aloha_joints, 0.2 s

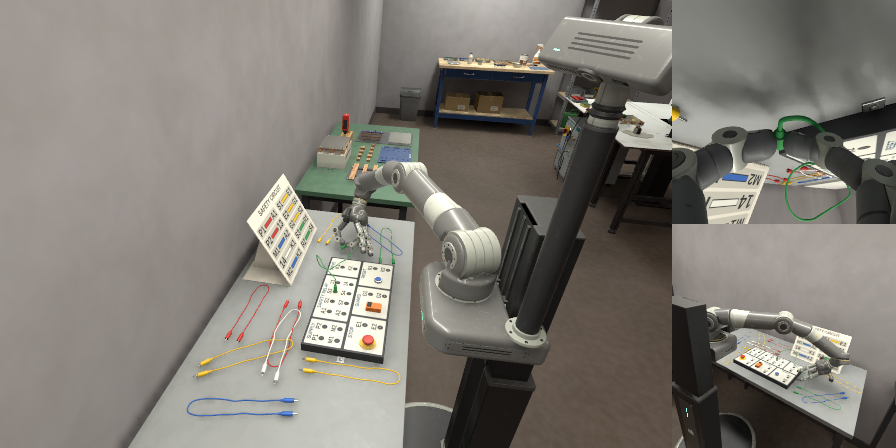R joints 68 79 5 44 -126 -104 -7, 428 -513 899, 22 58 -78, -85 51 13, 4, tips 0 -18 158, 30 111 168, 0 9 161, -30 109 168. Torso joints 875. Base. Camera 303 886 1844, 10 -85 -51, -99 -13 2
[1.180, 1.380, 0.092, 0.766, -2.202, -1.808, -0.114, 0.03, 0.000, -0.018, 0.158, 0.030, 0.111, 0.168, 0.000, 0.009, 0.161, -0.030, 0.109, 0.168, 0.875, 0.000, 0.000, 0.000]

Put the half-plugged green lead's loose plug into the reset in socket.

[1.180, 1.355, 0.090, 0.784, -2.195, -1.820, -0.105, 0.00, 0.000, -0.006, 0.152, 0.030, 0.105, 0.172, 0.000, -0.009, 0.149, -0.030, 0.101, 0.173, 0.875, 0.000, 0.000, 0.000]
